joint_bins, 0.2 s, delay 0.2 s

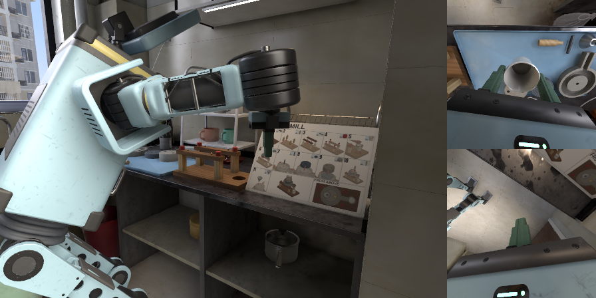R joints 142 71 -105 118 -81 92 -11, 433 -354 201, 1 -1 -100, 85 -52 1, 0. L joints 123 92 -83 122 96 -100 33, 365 458 193, -1 0 -100, -4 100 0, 65. Torso joints 373. Base. Camera -155 -873 363, 62 76 -19, 78 -63 1

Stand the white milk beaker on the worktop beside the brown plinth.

127 128 127 128 127 127 128 0 134 100 121 128 130 130 136 145 130 128 128 128
